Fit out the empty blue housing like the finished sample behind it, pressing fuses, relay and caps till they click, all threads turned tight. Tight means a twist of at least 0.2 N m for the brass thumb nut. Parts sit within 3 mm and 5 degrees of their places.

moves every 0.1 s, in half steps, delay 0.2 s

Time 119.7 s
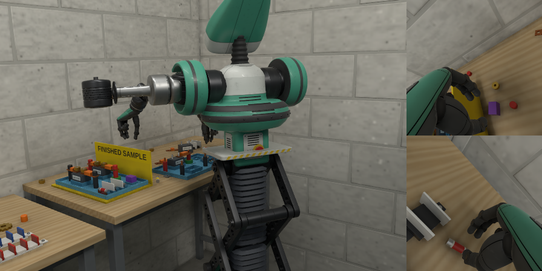C511 R504612761500600500540500592027t515526624i524568625m506568625r490540566l479539560e568547696 L415580656501600500588499453036t515479625i523428626m507428626r490460566l478461559e415528561

L432466421500494500500
R498500499500500500500 L436468423500494500500
R500500500 L441472425500494500500
L452476436500494500500
L465480452499494502500
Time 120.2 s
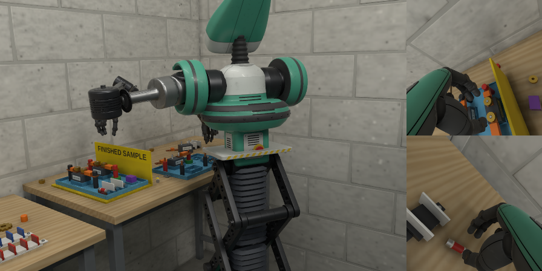C511 R504612761500600500540500592027t515526624i524568625m506568625r490540566l479539560e567547696 L397571634501600500591499458036t515479625i523428626m507428626r490460566l478461559e428533540

L478486470e517510483
L488494487
hold
hold
hold
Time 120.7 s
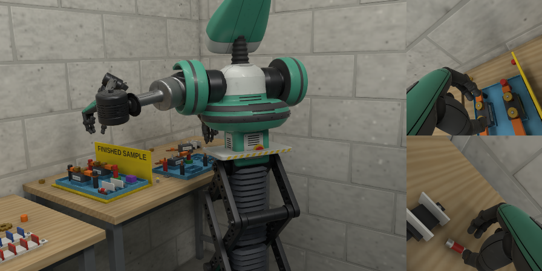C511 R504612761500600500540500592027t515526624i524568625m506568625r490540566l479539560e567547696 L392569629500600500592500460036t515479625i523428626m507428626r490460566l478461559e432535536

R500500500
R498504499
R496510499
R496512499
R496510499
R496508499
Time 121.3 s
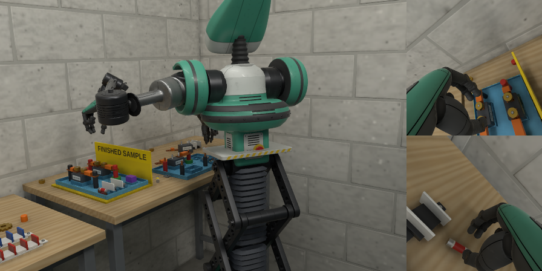C511 R504614761500600500540500592027t515526624i524568625m506568625r490540566l479539560e566548695 L392569629500600500592500460036t515479625i523428626m507428626r490460566l478461559e432535536

R496510499
R496510499
R496510499
R496510499
R496510499500498500500
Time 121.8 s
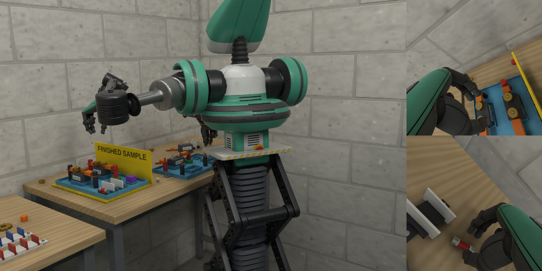C511 R503617761500600500540500592027t515526624i524568625m506568625r490540566l479539560e565549694 L392569629500600500592500460036t515479625i523428626m507428626r490460566l478461559e432535536

R498510499
R500512500
R500512500
R500512500
R502510501
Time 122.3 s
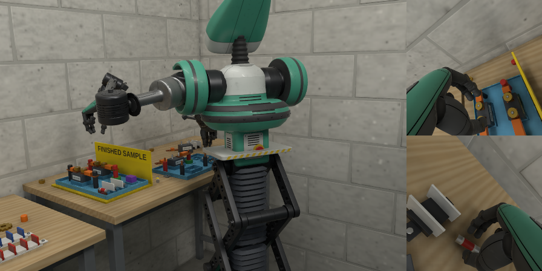C511 R502620761500600500539500592027t515526624i524568625m506568625r490540566l479539560e563550694 L392569629500600500592500460036t515479625i523428626m507428626r490460566l478461559e432535536

R503510499
R501510498
R500510500
R500500500
hold
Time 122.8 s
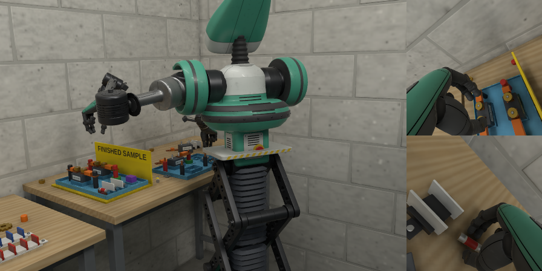C511 R502622761500600500539500592027t515526624i524568625m506568625r490540566l479539560e563551693 L393569629500600500592500460036t515479625i523428626m507428626r490460566l478461559e432535536

hold
hold
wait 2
Rt500504500i500496500m500496500
Rt500505500
Ri500495500m500495500
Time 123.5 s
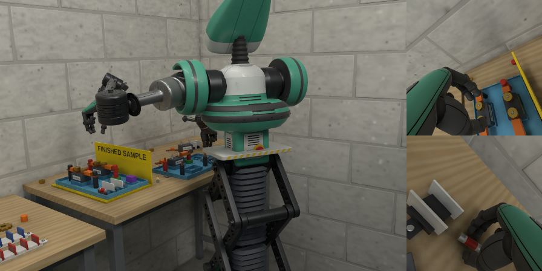C511 R502621761500600500539500592026t515526624i524567625m506567625r490540566l479539560e563551693 L392569629500600500592500460036t515479625i523428626m507428626r490460566l478461559e432535536

Rt500505500i500495500m500495500
Rt500504500i500495500m500495500
Rt500505500i500495500m500495500
R500500500t500505500i500495500m500495500
Rt500501500i500495500m500495500
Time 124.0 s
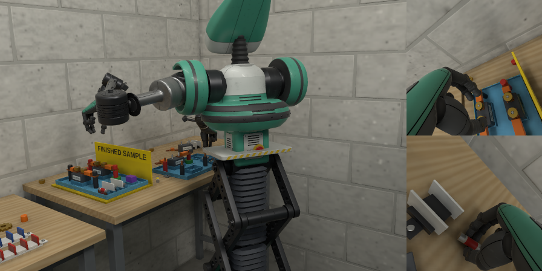C511 R502621761500600500539500592012t515532625i524559625m506559625r490540566l479539560e563551693 L392569629500600500592500460036t515479625i523428626m507428626r490460566l478461559e432535536

Rt500505498i500498499m500499499
Rt501511496i499497498m499497497r500500498l500500498
Rt502517494i499495497m499495496r500500497
Rt502515495r500500497l501500497
Ri499493498r500500497
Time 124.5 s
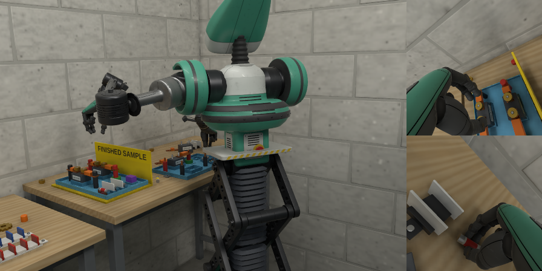C511 R502621761500600500539500592010t515533624i524558625m506558625r490540565l478540559e563551693 L392569629500600500592500460036t515479625i523428626m507428626r490460566l478461559e432535536

Rt501513496i498493498r500500497l501501498
Rr500500497l501500498
R500500500r500500497l500500498
hold
R500502500m500494498r500501497l500500498
hold
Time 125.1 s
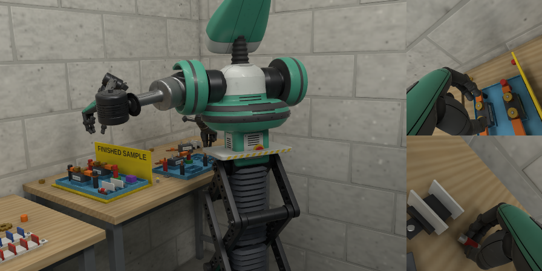C511 R502622761500600500539500592009t515534624i523558625m506558625r490541558l479540553e563551693 L392569629500600500592500460036t515479625i523428626m507428626r490460566l478461559e432535536

Rl500501498
R501496496
R503480488500494500500r499501499l500501499
R505466476500486500500
R509464456500478500500
R511470440500470500500r500501499l500501499
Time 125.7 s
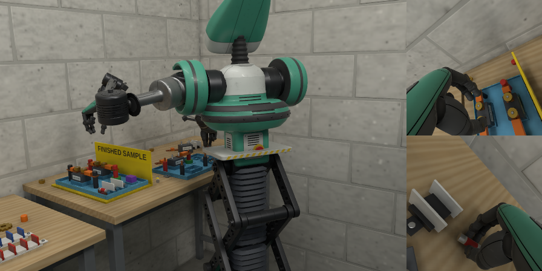C511 R502618758500600500535500594009t515534624i523558625m506558625r490542557l478541552e568550695 L392569629500600500592500460036t515479625i523428626m507428626r490460566l478461559e432535536

R511472429498464499500
R512472425498462499500
R512476425498462499500
R512480425497462501500
R511484425497462501500
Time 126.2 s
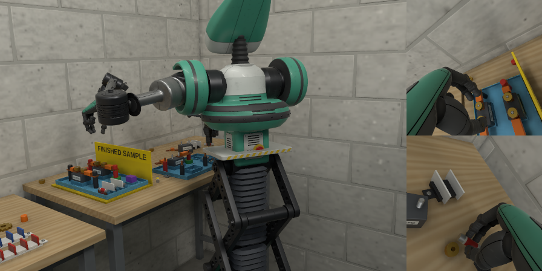C511 R506610738500600500501500600009t515534624i523558625m506558625r490542556l478542551e588546699 L392569629500600500592500460036t515479625i523428626m507428626r490460566l478461559e432535536

R512488425498460499500
R512492427500460500500
R510492426500462500500
R511492425498462499500
R512494425498462499500
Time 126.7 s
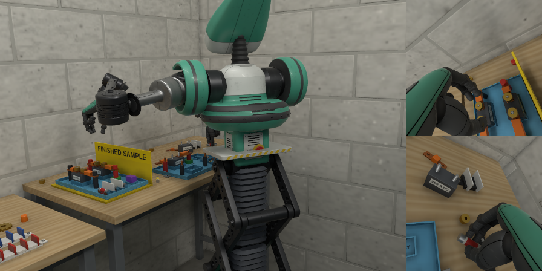C511 R509608720500600501470499595009t515534624i523558625m506558625r490542556l478542551e602544698 L393569629500600500592500460036t515479625i523428626m507428626r490460566l478461559e432535536

R512496427498462499500
R512502425498462499500
R512508425500462500500
R512516427499464502500
R509522435497466501500
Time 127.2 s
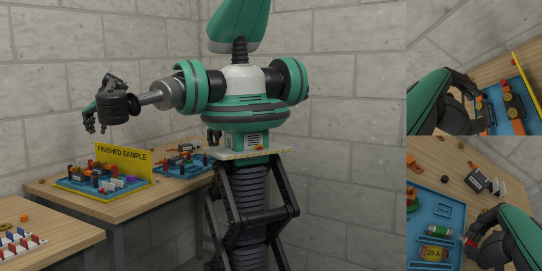C511 R512607700500600501439500579009t515534624i523558625m506558625r490542556l478542551e611543695 L393569629500600500592500460036t515479625i523428626m507428626r490460566l478461559e432535536

R509524444498470499500
R508520458500478500500
R505514472500486500500
hold
R500502496
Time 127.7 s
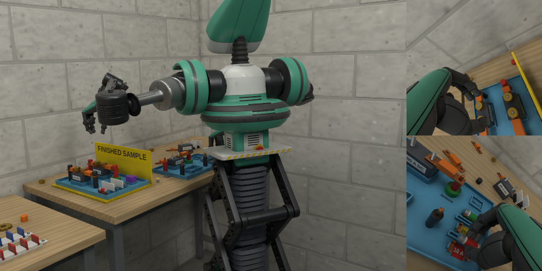C511 R514612687500600500422500563009t515534624i523558625m506558625r490542556l478542551e615545693 L393569629500600500592500460036t515479625i523428626m507428626r490460566l478461559e432535536

R500500500
hold
R502500501
R502504501
R504506500
R506508500500498500500
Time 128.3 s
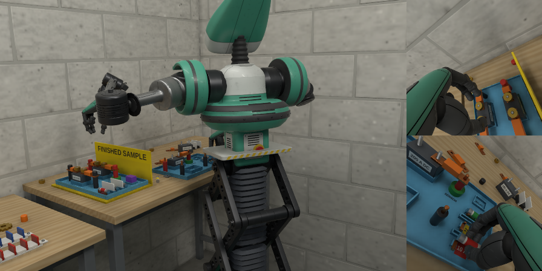C511 R514613687500600500422500562009t515534624i523558625m506558625r490542556l478542551e615545693 L393569629500600500592500460036t515479625i523428626m507428626r490460566l478461559e432535536

R506508502
R504508501
R502508501
R502508501
R502510501
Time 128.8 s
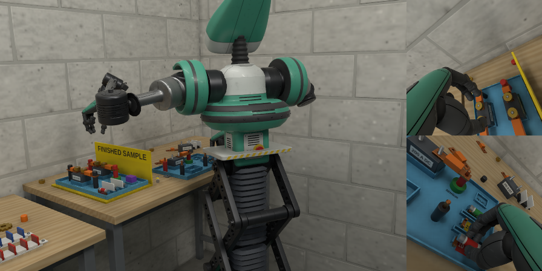C511 R516616687500600500421500561009t515534624i523558625m506558625r490542556l478542551e616546692 L393569629500600500592500460036t515479625i523428626m507428626r490460566l478461559e432535536

R500508500
R500508500
R500506500
R500506500
R500500500
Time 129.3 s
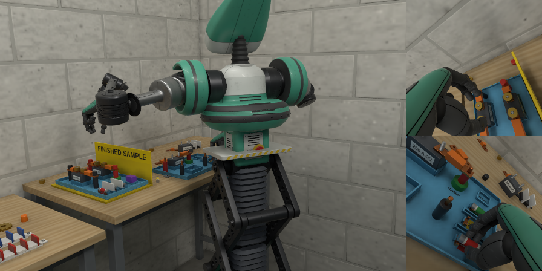C511 R516617687500600500421500561009t515534624i523557625m506558625r490542556l478542551e616546692 L393569629500600500592500460036t515479625i523428626m507428626r490460566l478461559e432535536

hold
hold
hold
hold
hold
Rt501507498i500497499m500496498
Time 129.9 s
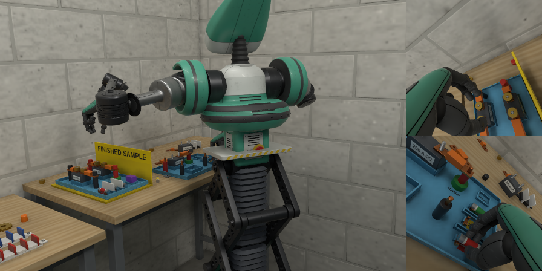C511 R516617687500600500421500561011t514532624i523558625m506558625r490542556l478542551e616546692 L392569629500600500592500460036t515479625i523428626m507428626r490460566l478461559e432535536

Rt500501500i500499500m500499500
R500498500t500499500i500501500m500501500
Rt500499500i500502500m500502500
Rt500498500i500502500m500503500
Rt500498500i500503500m500503500
Rt500497500i500503500m500503500
Rt500499500i500504500m500503500r500498503l500500502
Rr500498506l501498505
Rt501500500r500499505l501497505
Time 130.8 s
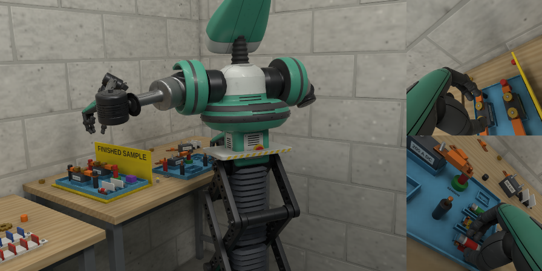C511 R516617687500600500421500561019t514529624i523563625m506563625r490541557l478542552e616546692 L393569629500600500592500460036t515479625i523428626m507428626r490460566l478461559e432535536

Rr500500503l501498505
Rr500500502l500500503
R500496500r500500502l500500502
R500488500r500500502l500500502
R500482500r500500502
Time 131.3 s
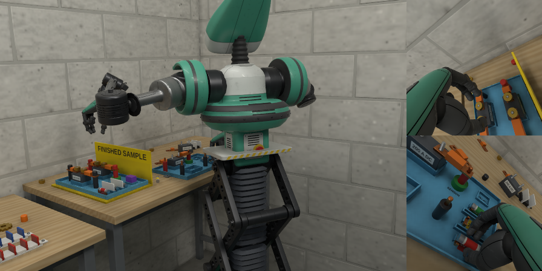C511 R516617687500600500421500561020t515529624i523564625m506564625r490541563l478539558e616546692 L393569629500600500592500460036t515479625i523428626m507428626r490460566l478461559e432535536

R500480500r500500502
R500482500r500500502
hold
hold
hold
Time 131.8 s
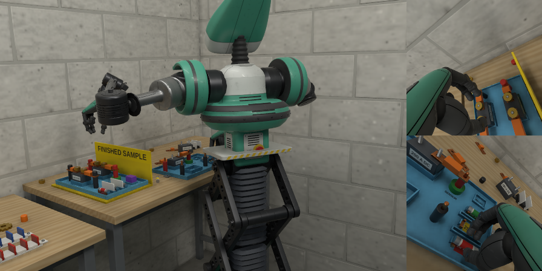C511 R516613687500600500421500561020t515529624i523564625m506564625r490540566l478539560e617545692 L392569629500600500592500460036t515479625i523428626m507428626r490460566l478461559e432535536

Rt500505500i500495500m500495500
R500502500
Rt500505500i500495500m500495500
Rt500504500i500495500m500495500
Rt500504500i500495500m500495500
Rt500504500i500494500m500495500
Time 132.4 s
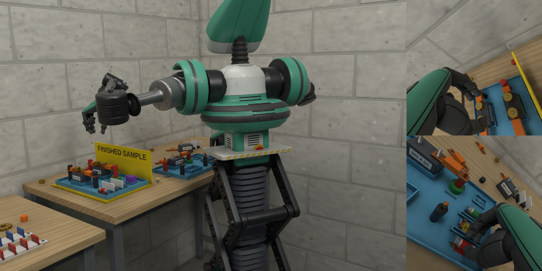C511 R516613687500600500421500561008t515535624i524558626m506558625r490540566l478539560e617545692 L392569629500600500592500460036t515479625i523428626m507428626r490460566l478461559e432535536

Rt500505500i500494500m500495500
R500500500t500505500m500496500
R500506500i500498500m500499500
R500512500t500505499i499496499m500497499
R500516500t500509497i499495498m499495498r500500498l501500498
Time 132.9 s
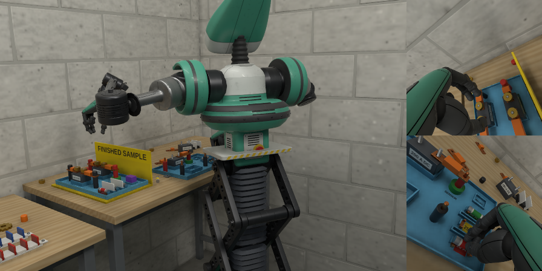C511 R516614687500600500421500562000t515541625i524552626m507552626r490540566l478539560e617545692 L392569629500600500592500460036t515479625i523428626m507428626r490460566l478461559e432535536

R501518498i499494498r500500497
R503522499t501507497l501500497
R504526500498500499500r500500497
R503524499l500500498
R504520500r500501498
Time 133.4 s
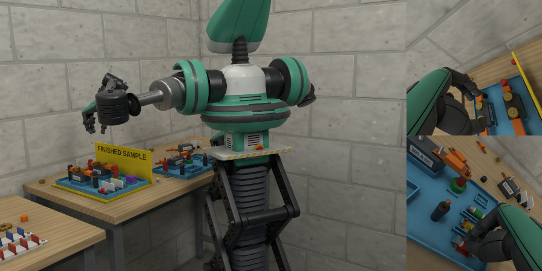C511 R515616687499600501421499561000t514541624i524548625m506550625r490540562l479539556e616546692 L393569629500600500592500460036t515479625i523428626m507428626r490460566l478461559e432535536

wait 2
R503506499498500499500t501506498i499499499m500498499l500501500
R500492500t501498500i501507501m501506500r500500502l500500501
R495474496500498500500t501488500i502515501m501514500r500498503l500500502
R485456488501494503500t500485500i500516500m500517500r500498504
R468446472499488502500i499513500r500499503l500500502
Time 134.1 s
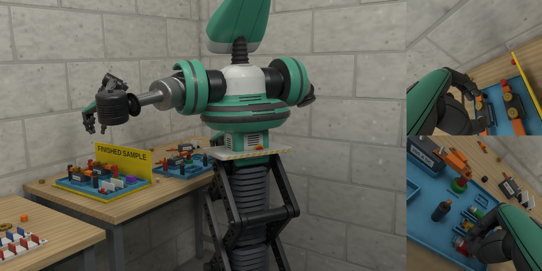C511 R514613687499600501420499560009t515535624i525558626m507560625r490540563l479540557e616545692 L392569629500600500592500460036t515479625i523428626m507428626r490460566l478461559e432535536

R450442457500484500500t500494500l500500502
R435444446500478500500r500501501
R426452438500474500500
R421462434500474500500
R420470430500472500500
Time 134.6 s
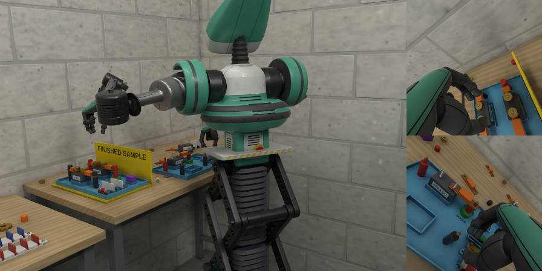C511 R501600676499600500412499547027t515526624i524568626m506568625r490540566l478540559e603542698 L392569629500600500592500460036t515479625i523428626m507428626r490460566l478461559e432535536

R420472430498472499500
R418472429497472501500
R418472429499472502500
R420474430499472502500
R420474432500472500500
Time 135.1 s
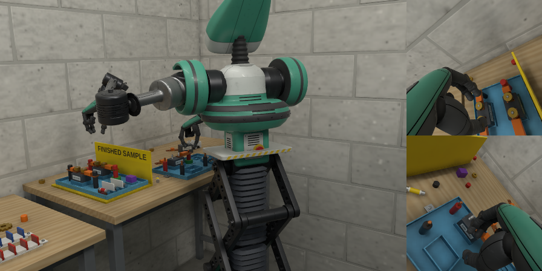C511 R480593657499600500403499523027t515526624i524568626m506568625r490540566l478540559e576541699 L393569629500600500592500460036t515479625i523428626m507428626r490460566l478461559e432535536

R420472432499472502500
R418478429499472502500
R420488430499472502500
R426502436499474502500
R437516447499478502500
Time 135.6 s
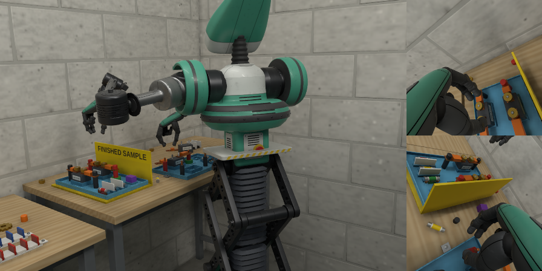C511 R457587636500600499400500494027t515526624i524568626m506568625r490540566l478540559e552537692 L392569629500600500592500460036t515479625i523428626m507428626r490460566l478461559e432535536

R461530467499486502500e465532469
R482536484e488548480
R497526497499498502500e502538490
Re503516497
hold
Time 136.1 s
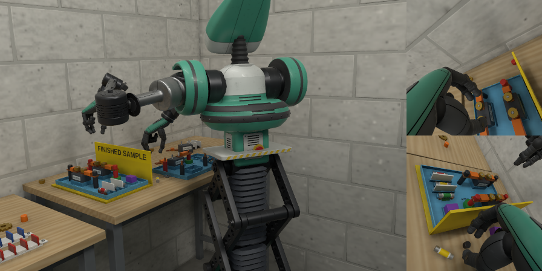C511 R449593630499600499401499485027t515526624i524568626m506568625r490540566l478540559e543544685 L392569629500600500592500460036t515479625i523428626m507428626r490460566l478461559e432535536

hold
hold
R500504500
R502508501
R502512501e500514496
R503512499e502520494
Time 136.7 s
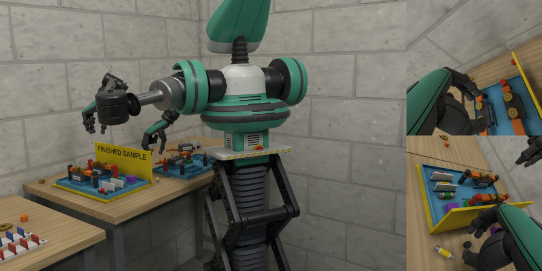C511 R449594630499600499401499485027t515526624i524568626m506568625r490540566l478540559e543545685 L392569629500600500592500460036t515479625i523428626m507428626r490460566l478461559e432535536

R501512498e503524493
R500510500e503522493
R502510501e501516496
R502510501e501508498
R503512499e499506497
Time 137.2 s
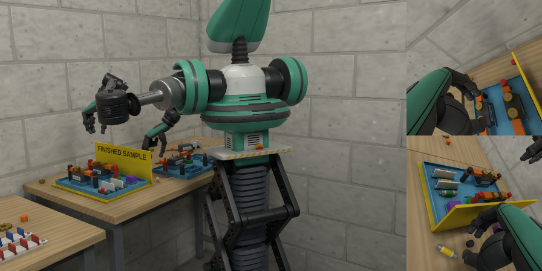C511 R450597630499600499401499485027t515526624i524568626m506568625r490540566l478540559e544550683 L392569629500600500592500460036t515479625i523428626m507428626r490460566l478461559e432535536

R500510500503502499500e499504497
R500512500
R501510498500500500500
R501510498
R502510501e507520494
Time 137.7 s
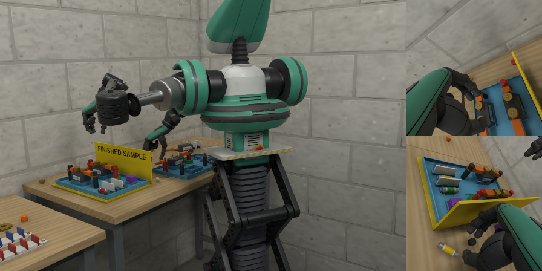C511 R450600630499600500401499486027t515526624i524568626m506568625r490540566l478540559e544552683 L392569629500600500592500460036t515479625i523428626m507428626r490460566l478461559e432535536

R502512501e506526490
R502512501e506524491
R500512500e502516494
R501512498
R503510499
